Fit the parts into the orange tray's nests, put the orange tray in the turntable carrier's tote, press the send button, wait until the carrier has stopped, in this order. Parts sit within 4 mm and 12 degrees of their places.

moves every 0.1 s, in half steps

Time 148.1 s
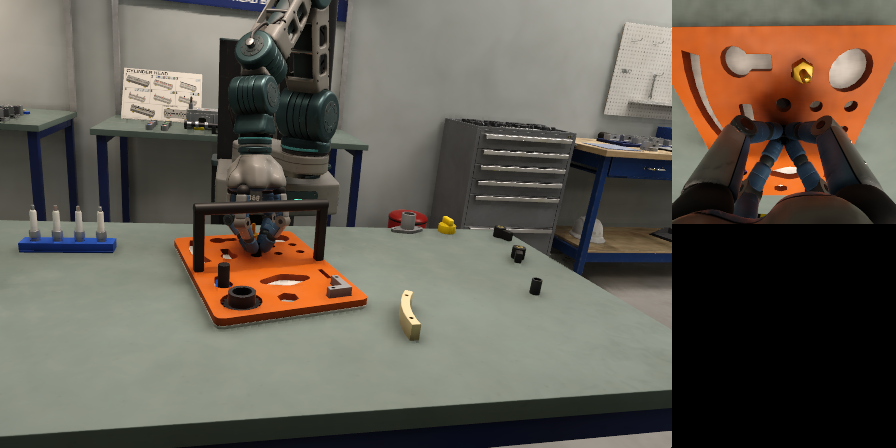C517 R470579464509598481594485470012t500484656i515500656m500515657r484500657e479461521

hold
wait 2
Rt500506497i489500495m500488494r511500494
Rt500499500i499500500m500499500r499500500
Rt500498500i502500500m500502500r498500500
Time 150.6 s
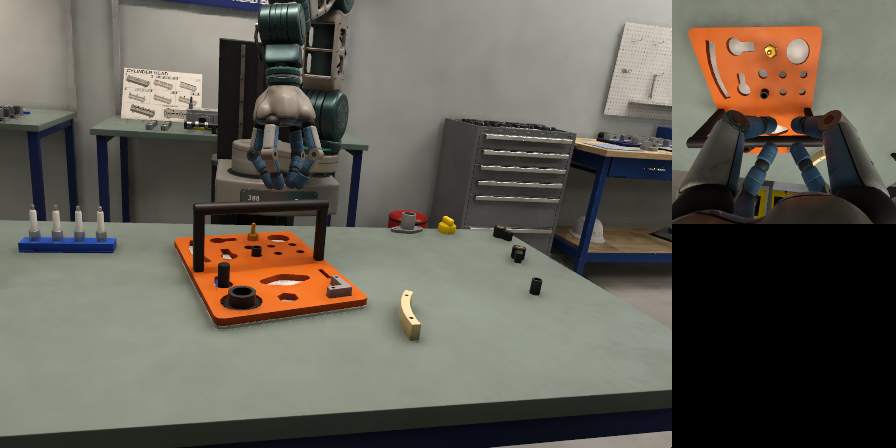C517 R484548467510598482594485469032t500474658i526500658m500526657r474500657e491459544

R638488490501502495500
R643498489501502495500
R643500489501502495500
R643500489501502495500
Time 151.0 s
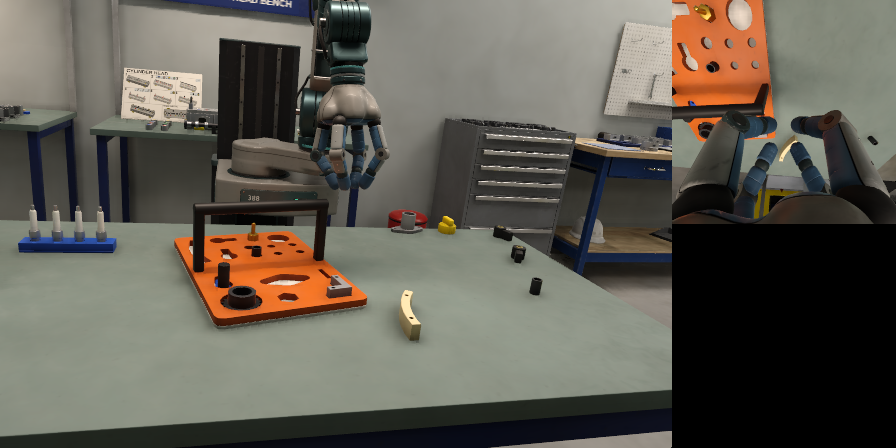C517 R513546464512598484593483467032t500474658i526500658m500526657r474500657e494460543

R641500490499502494500
R641500490499502494500
R642500492500502493500
R643502489501502495500
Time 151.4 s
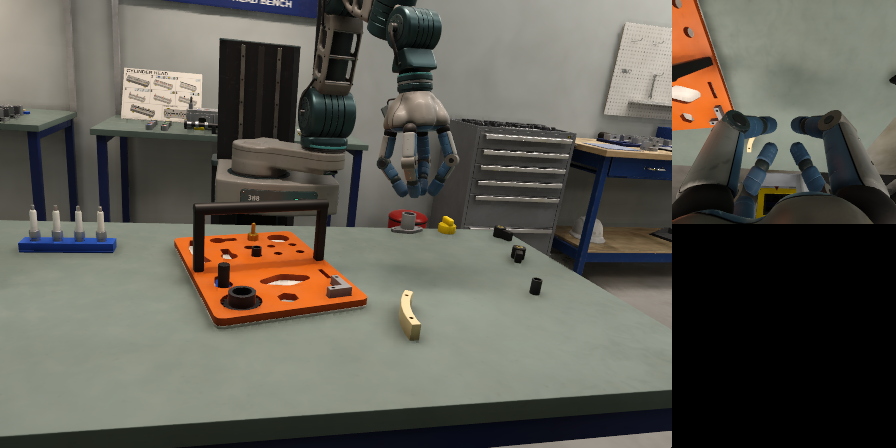C517 R539546462514598484592481466032t500474658i526500658m500526657r474500657e502462535

R642502488501502495500
R643502489499502494500
R640504489499502494500
R634516490502502496500
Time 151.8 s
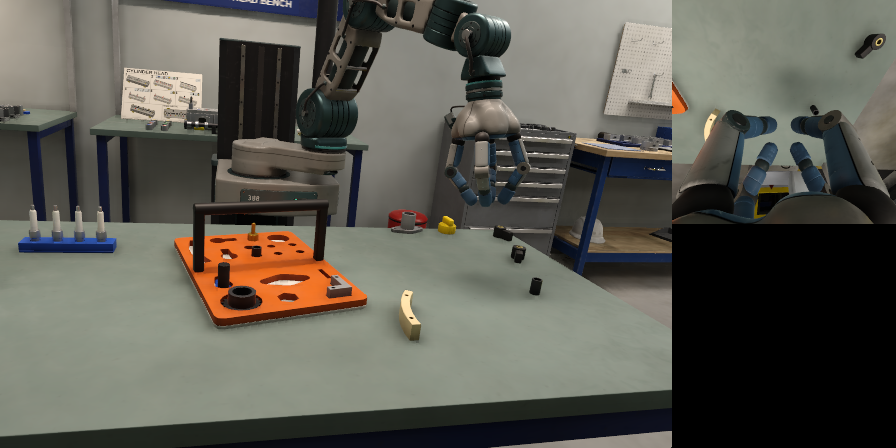C517 R572546460516597485591479464032t500474658i526500658m500526657r474500657e516469525

R623534487504502500500e581570449
R601554489507502503500
R576562494507502508500
R544554492506502506500
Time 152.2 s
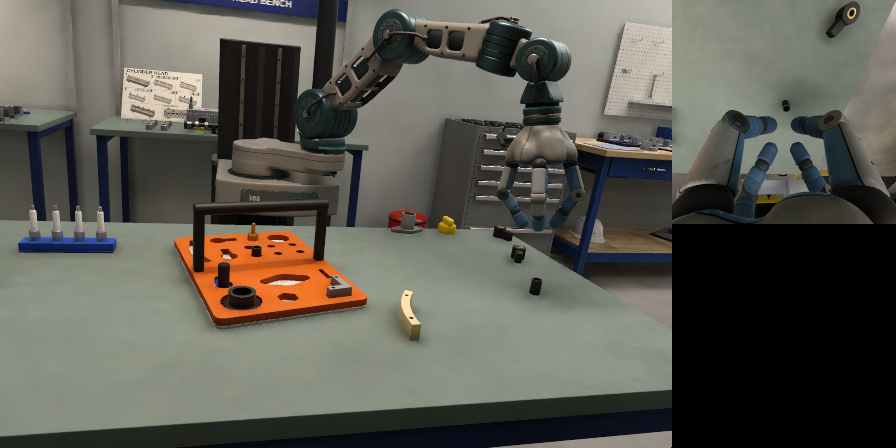C517 R593556459512599489591484461032t500474658i526500658m500526657r474500657e532484514

R524540493504500502500
R510520497
R504506500500500500500
hold
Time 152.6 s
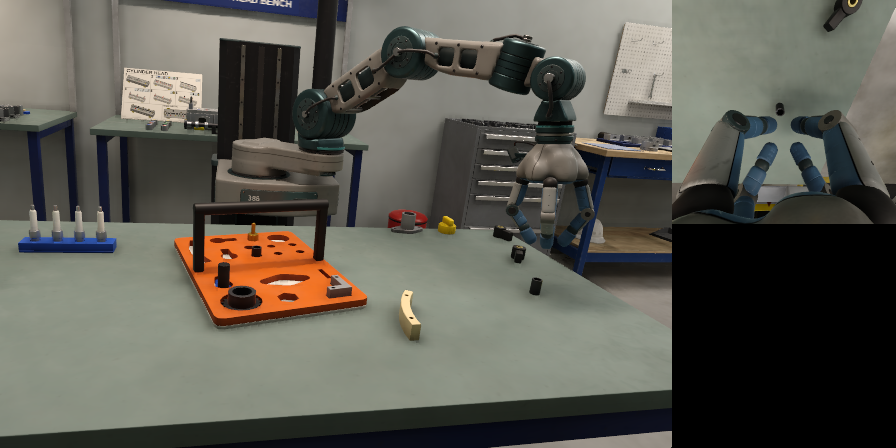C517 R597561458511599491591487460032t500474658i526500658m500526657r474500657e536490511

hold
hold
hold
hold
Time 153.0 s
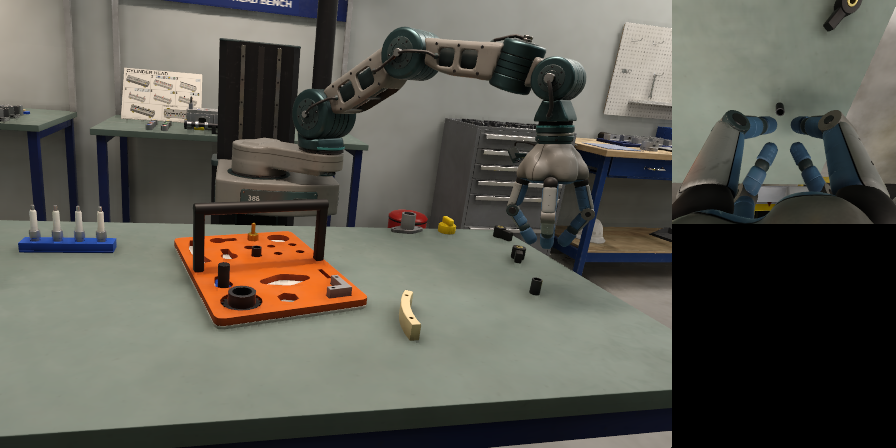C517 R597561458511599491591487460032t500474658i526500658m500526657r474500657e536490511

R497514499r501500500
R497530499
R496550498
R497562499
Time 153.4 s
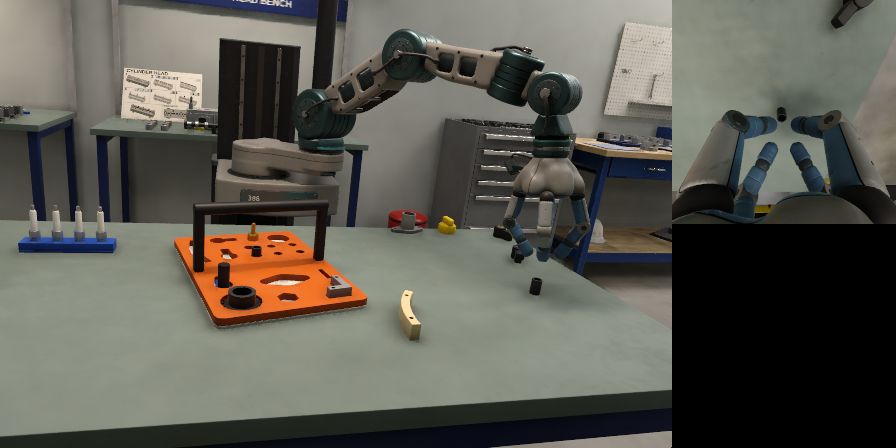C517 R596567458511599491591487460032t500474658i526500658m500526657r475500657e536491511

R497564499
R500558500
R500544500
R500532500
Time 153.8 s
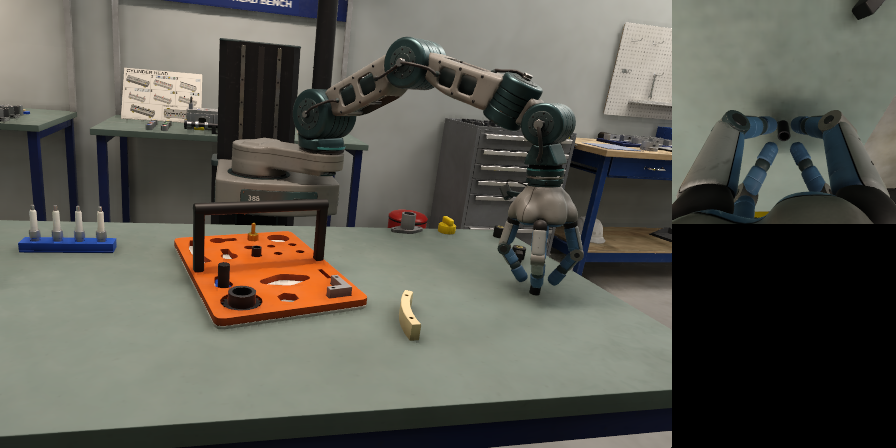C517 R596580458510599491591487460032t500474658i526500658m500526657r475500657e537495510

R500516500
hold
hold
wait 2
Rt500506500i494500500m500495500r505500500
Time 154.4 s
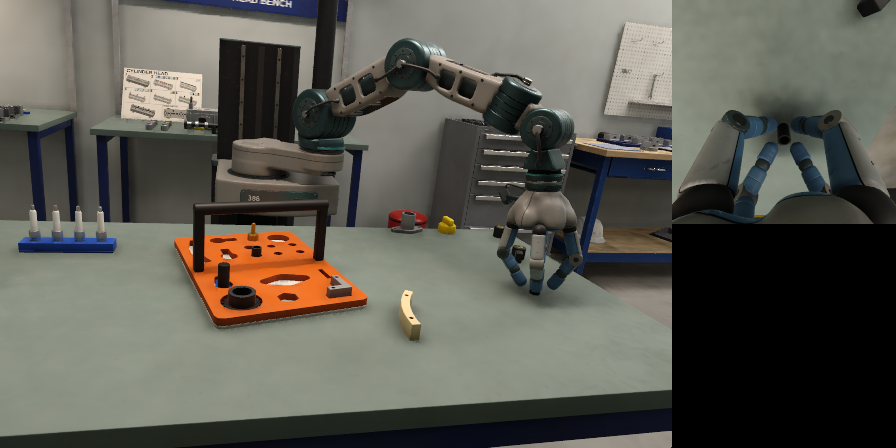C517 R596581458511599491591487460032t500474658i526500658m500526657r475500657e538495509

hold
Rt500506500m500495500
Rt500506500i494500500m500495500r505500500
Rt500506500i494500500m500495500r505500500
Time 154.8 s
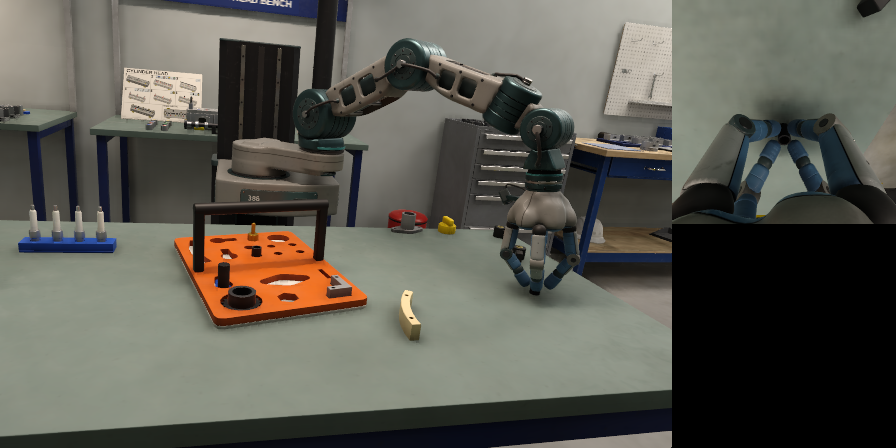C517 R596581458511599491591487460018t500482658i519500658m500520657r481500657e538495509

Rt500506500i494500500m500495500
Rt500506500i494500500m500495500r505500500
Rt500504498i495500498m500496498r503500499
Rt500509495i487500493m500487493r512500494
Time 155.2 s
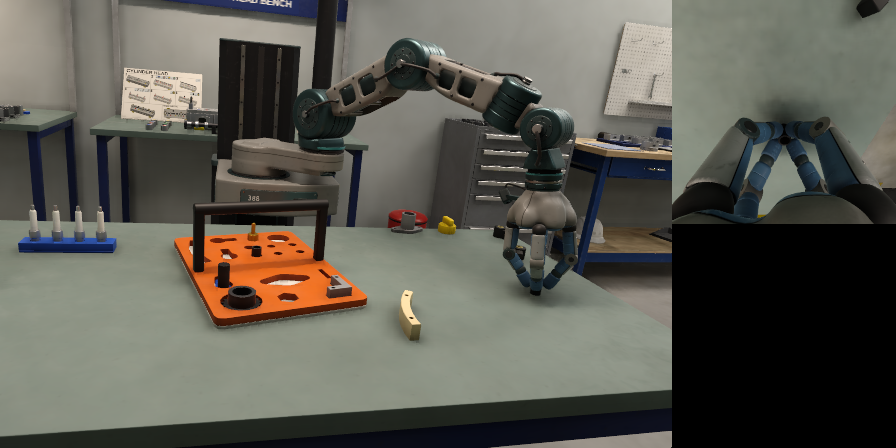C517 R596581458511599491591487460014t500485659i516500659m500518658r483500658e538495509

Rt500514491i479500487m500479487r520500488
Rt500516490i477500485m500477486r522500486
Rt500515491i478500486m500478487r521500487
hold
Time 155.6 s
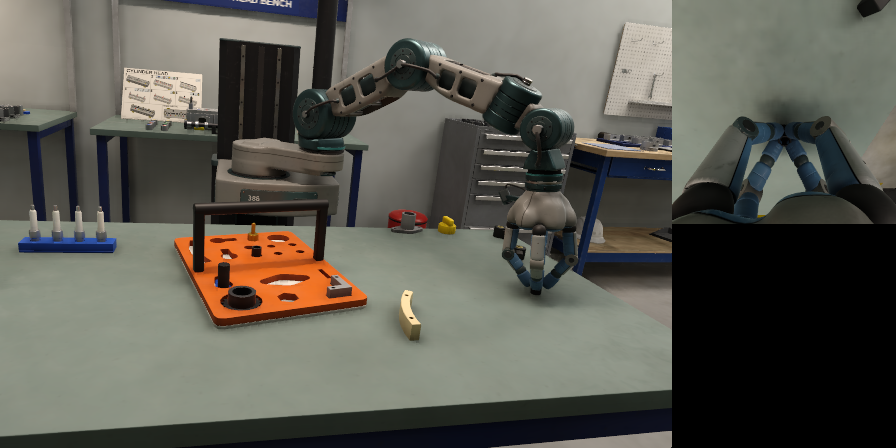C517 R596581458511599491591487460011t500486657i515500657m500516657r485500657e538495509

hold
R497480499
R497458499t500510495i485500492m500485492r514500493
R497428499
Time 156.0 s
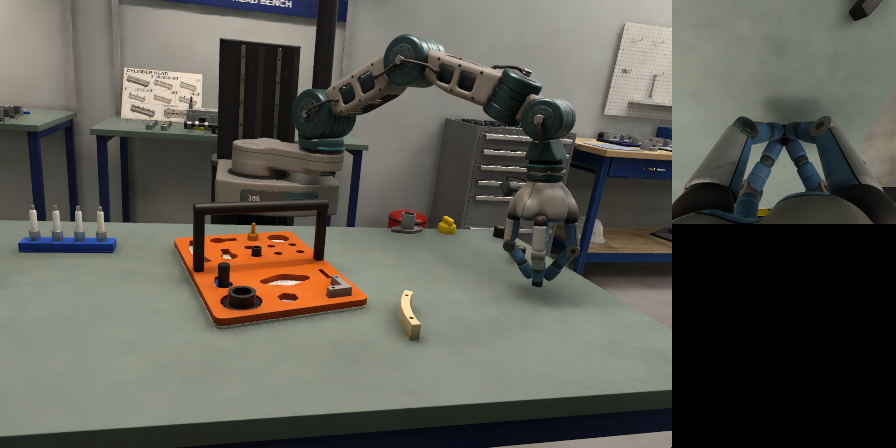C517 R596576458511599491591487460012t500486657i515500657m500517657r484500657e537493510

R492408502499500498500e484466516
R473392502496500493500t500511494i483500490m500483491r516500491e465440530
R450388506494500490500t500513493i481500489m500481489r518500490
R422398509492502491500t500514492i479500487m500479488r520500488
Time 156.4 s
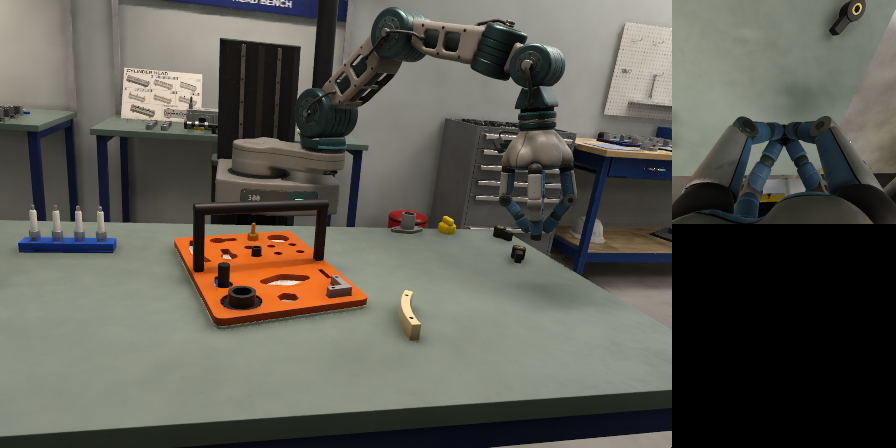C517 R589553458516598487590480461012t500486657i515500657m500517657r484500657e530481516

R401420510496504493500i478500487m500478487r521500488
R383452514499504498500
R371480514501506502500
R365496516502506503500
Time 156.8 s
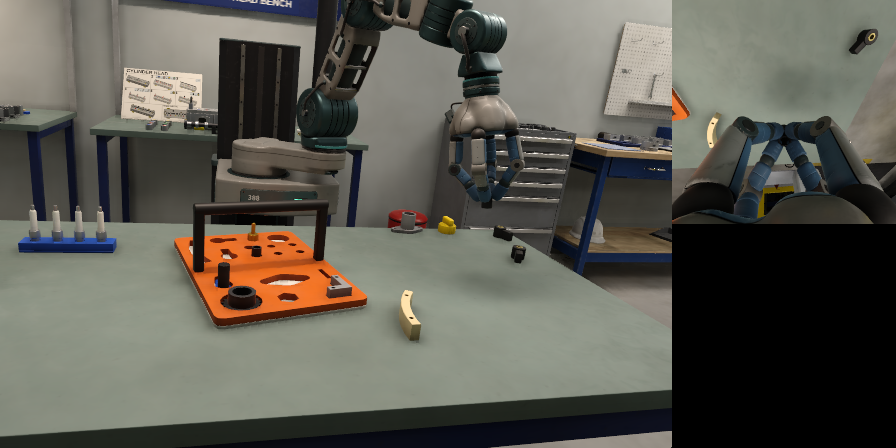C517 R565545461518597485588477458011t500486657i515500657m500516657r484500657e513467527

R365500516505504504500
R364502514505504504500
R363502512505506504500e453484542
R362500515503506505500
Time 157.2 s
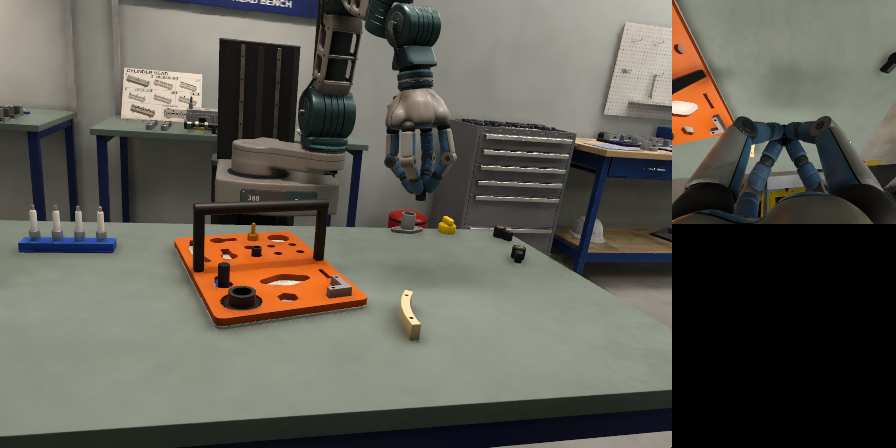C517 R536545465516598486587479455011t500486657i515500657m500516657r484500657e500461536

R363500517504504507500
R364502514506504506500
R363502512505506504500
R364500514503506505500
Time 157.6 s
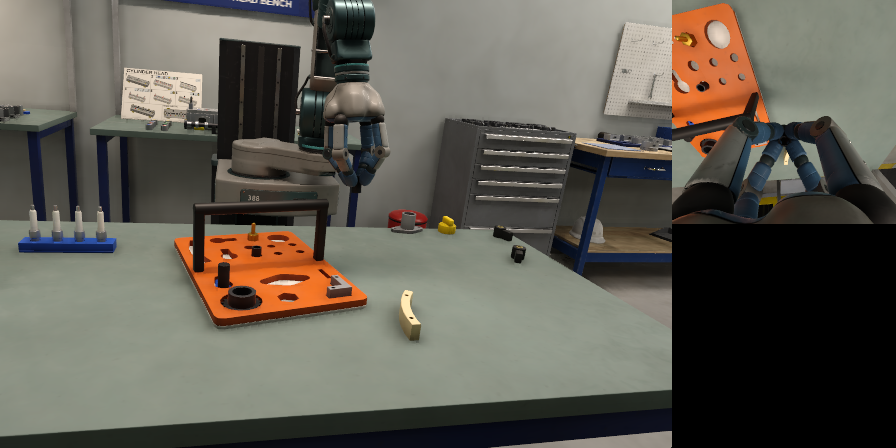C517 R508545468513598487586482451011t500486657i515500657m500516657r484500657e494459544

R365500516503506505500
R364502514505506504500
R364506514505504504500
R377524513505504504500
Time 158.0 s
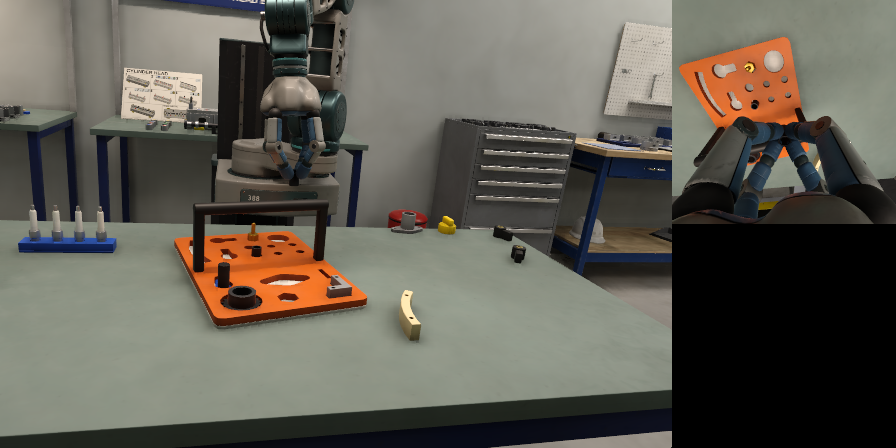C517 R484545471511599489584485449011t500486657i515500657m500516657r484500657e491460545

R394548510502504503500
R422574507502504503500
R448590506
R472592503
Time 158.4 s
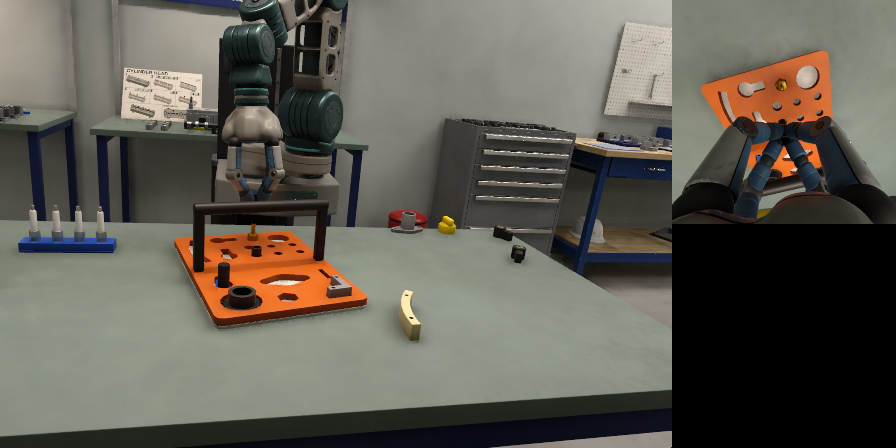C517 R467559473510599490583486447011t500486657i515500657m500516657r484500657e487459537

R485582502
R496562500
R500542500e492506475
R500522500e500508488
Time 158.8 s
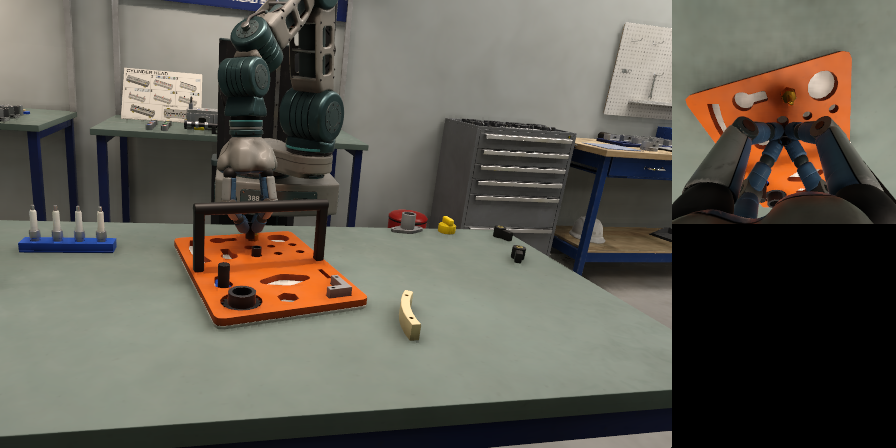C517 R465573473510599490583487447011t500486657i515500657m500516657r484500657e482460528

hold
hold
hold
hold
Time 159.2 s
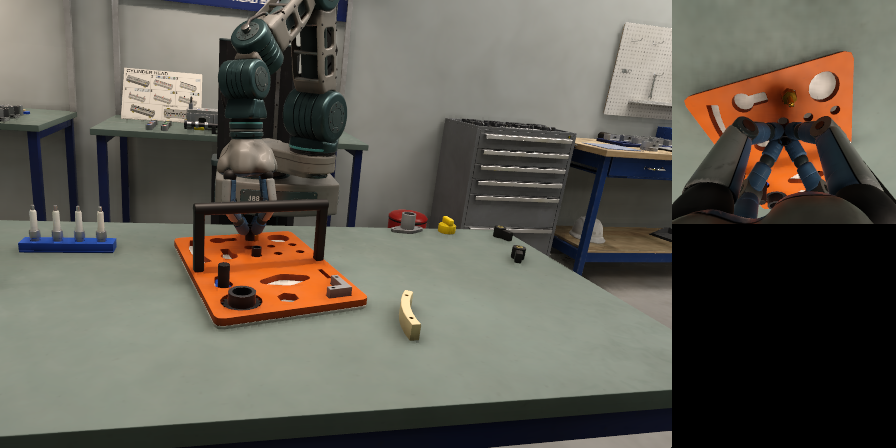C517 R465573473509599490583487446011t500486657i515500657m500516657r484500657e483461528

R500512500502500503500
R500522500504500507500
R500520500504500507500
R500512500
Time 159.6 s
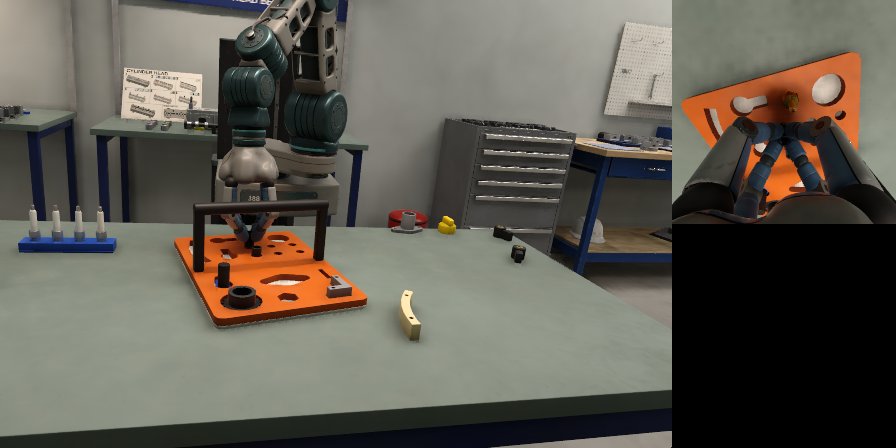C517 R465577473505600492584491446011t500486657i515500657m500516657r484500657e482461526

R500506500
R500506500
R500510500
R500512500
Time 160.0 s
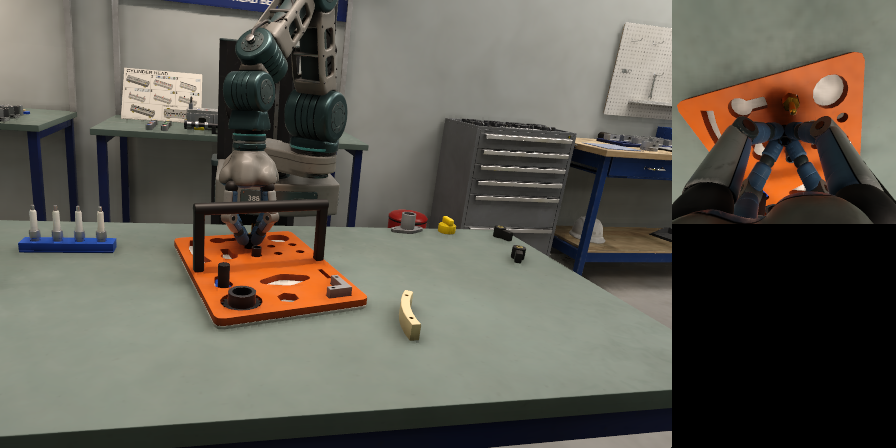C517 R465579473505600492584491446011t500486657i515500657m500516657r484500657e482462524

R499508498
hold
R498500501
hold
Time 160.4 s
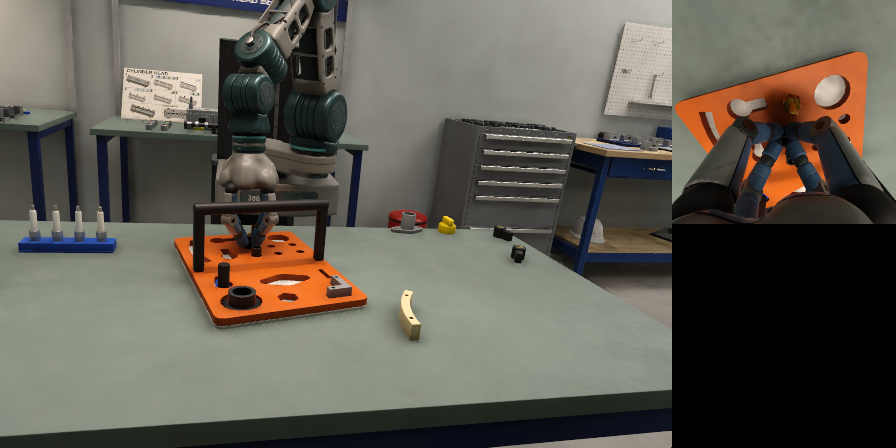C517 R465579473505600492584491446011t500486657i515500657m500516657r484500657e481462524

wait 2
Rt500507497i488500494m500489494r511500494
Rt500501500i499500500m500500501r499500500
Rt500498500i502500500m500502500r498500500
Rt500496500i504500500m500504500r496500500
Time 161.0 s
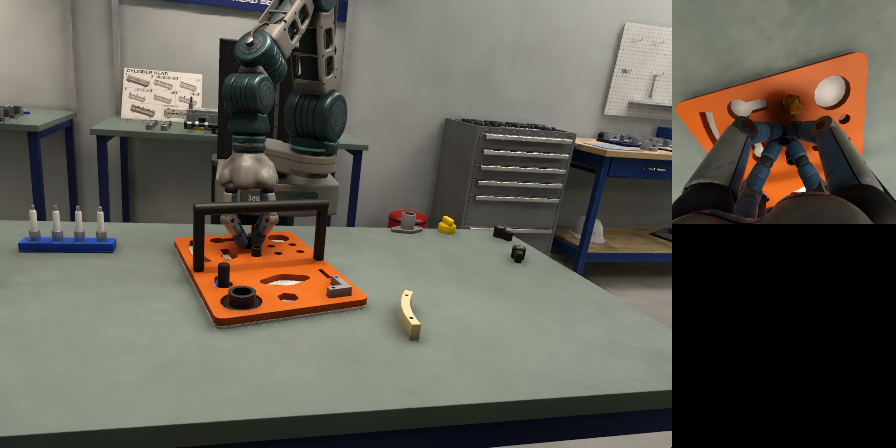C517 R465579473505600492584491446016t500484658i517500658m500519658r482500657e481462524

Rt500490499i510500499m500509499r491500500
Rt500489499i510500499m500510499r490500500
Rt500493500i507500500m500505500r494500500
hold
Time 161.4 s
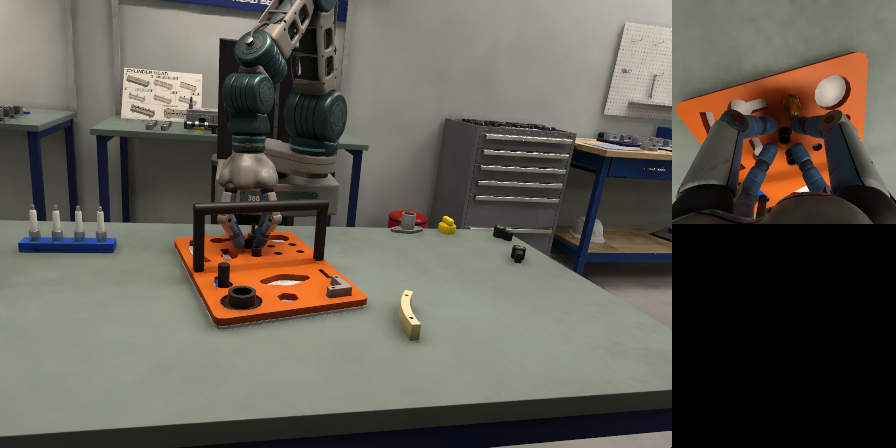C517 R465579473505600492584491446034t500474657i526500657m500527657r474500657e481462524

hold
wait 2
R500484500t500499500i501500500m500501500r499500500
R500464500
R500446500
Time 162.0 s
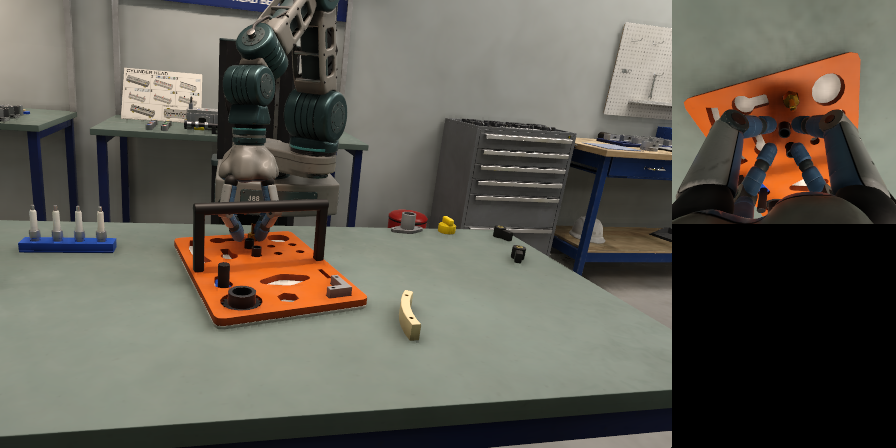C517 R465574473505600492584491446034t500473657i527500658m500527657r473500657e483461526

R501440502t500499500m500501500
R504448502
R513462506
R536478521502502499500
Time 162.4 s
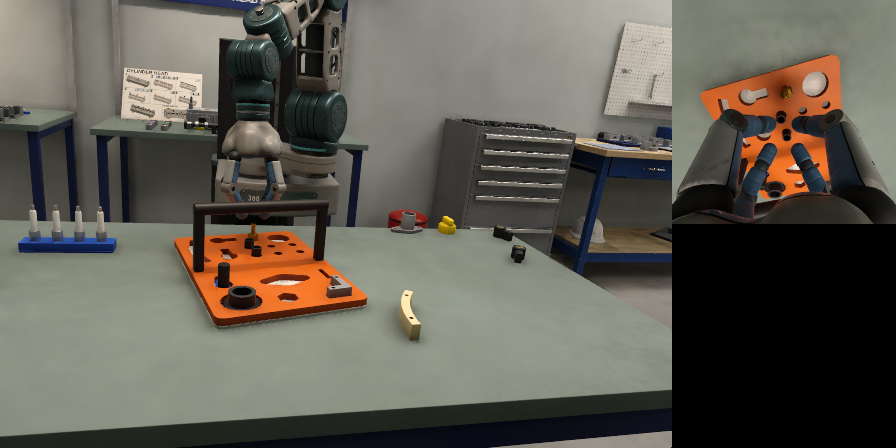C517 R467565474505600492584491446036t500472657i527500658m500527657r473500657e486460534

R562490537
R582494551503502501500
R589496556503504501500
R592496557503504501500
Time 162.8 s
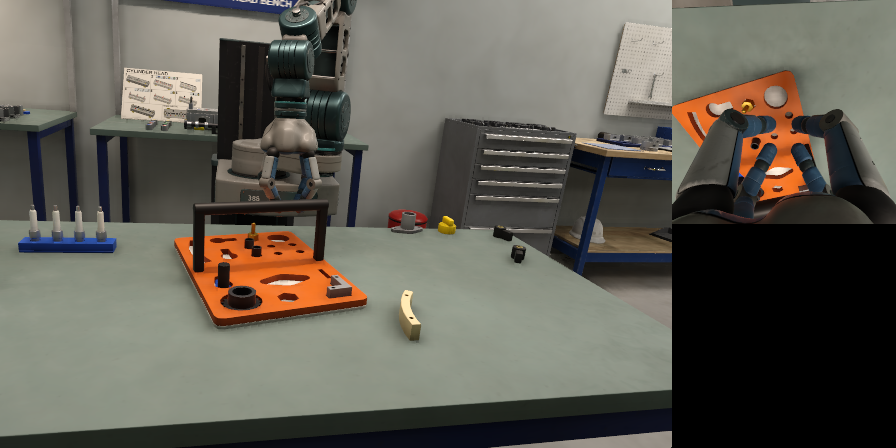C517 R484563485504600493582492444036t500472657i527500658m500527657r473500657e493460547

R590494558503504501500e523498566
R592494557503502501500
R591494559503502501500
R591494555503504501500
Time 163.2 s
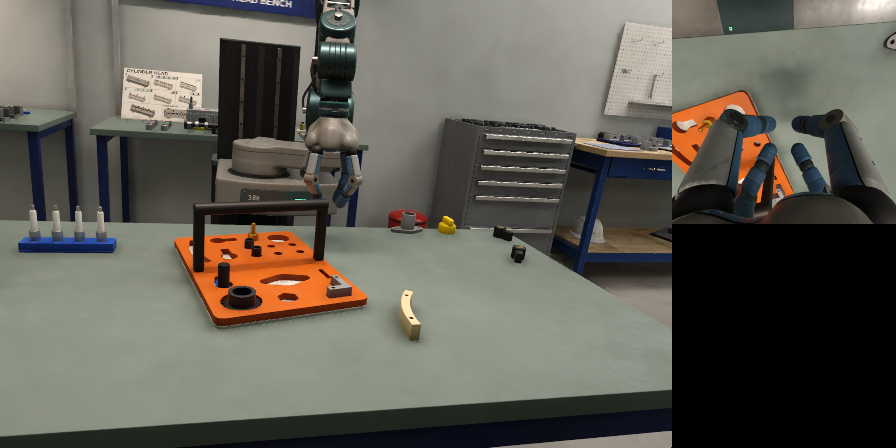C517 R503562496503600495581494442036t500472657i527500658m500527657r473500657e496459560

R591496555
R591496559503502501500
R590494558503502501500
R591494555503502501500
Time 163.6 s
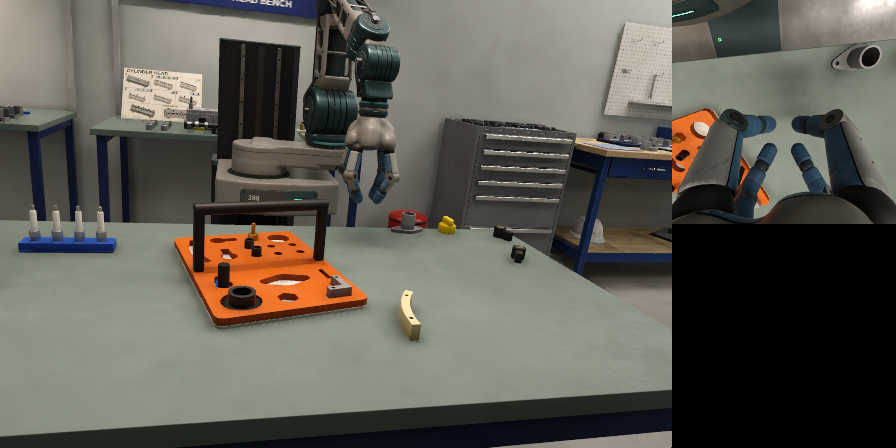C517 R520561507502600496580496440036t500472657i527500658m500527657r473500657e496459568

R592494557502504499500
R592494557502504499500
R592494557504502500500
R592494557504502500500
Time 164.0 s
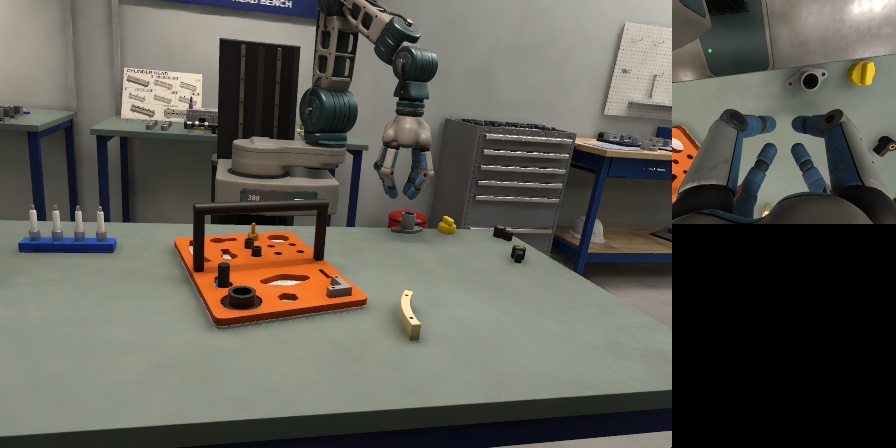C517 R539560519501600497578497438036t500472657i527500658m500527657r473500657e498459569

R592496557503504501500
R591494555
R589494556502502499500
R585496552503502498500
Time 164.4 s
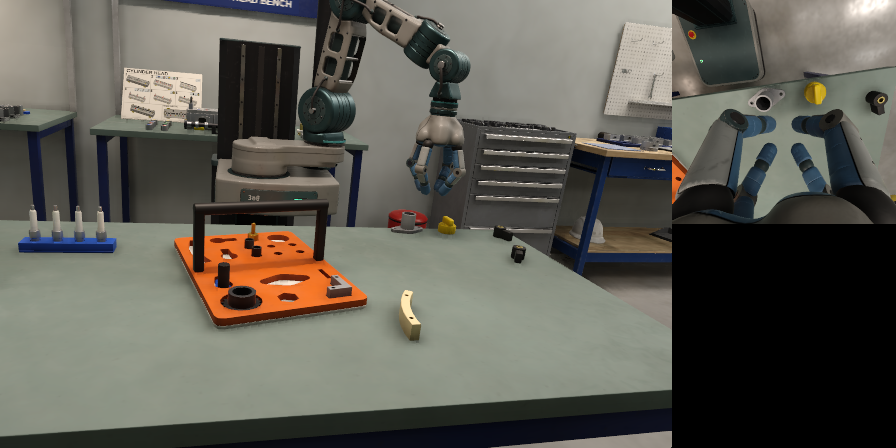C517 R561559532500600499577499436036t500472657i527500658m500527657r473500657e506461568

R577496547502502499500
R558496535502502499500
R538498524
R518498510
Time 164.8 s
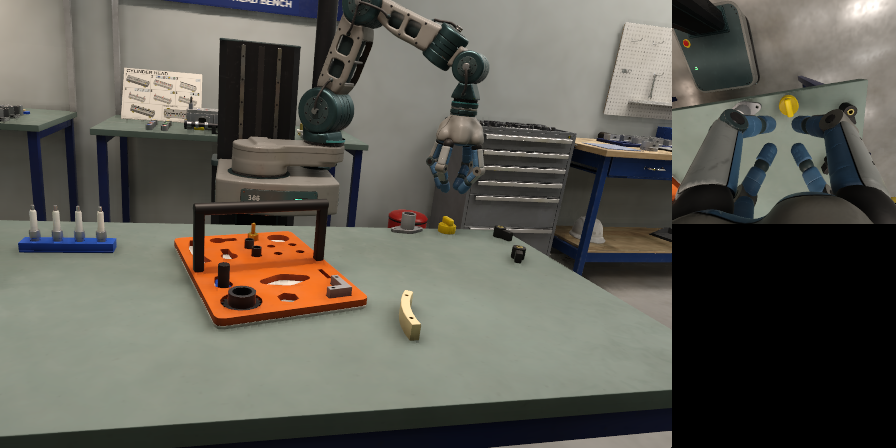C517 R572558539500600500576500435036t500472657i527500658m500527657r473500657e513463568

hold
hold
hold
hold
hold
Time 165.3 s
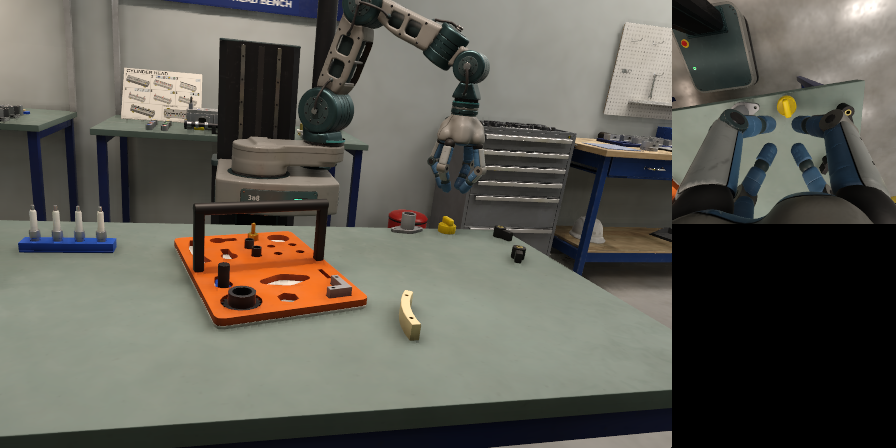C517 R572558539500600500576500435036t500472657i527500658m500527657r473500657e513463568

hold
R502514503500494500500
R502532508500486500500
R505552513500476500500
